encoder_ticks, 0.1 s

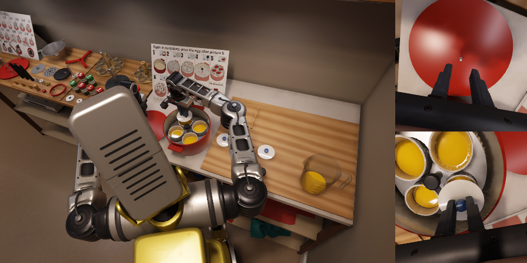R joints 87 8 -85 53 -95 92 -95, 565 -55 121, 0 -1 -100, 64 77 -1, 17. L joints 94 10 -114 38 111 -79 -90, 612 154 89, 0 0 -100, 90 -43 0, 30. Torso joints 380. Base. Camera -163 -129 964, 59 2 -81, -12 -99 -12
3040,2137,1083,2651,963,3100,967,17,3115,2166,756,2483,3306,1150,1022,30,380,0,0,2048

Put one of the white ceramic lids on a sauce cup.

3019,2140,1073,2655,954,3076,969,0,3115,2166,756,2484,3306,1150,1023,30,380,0,0,2048
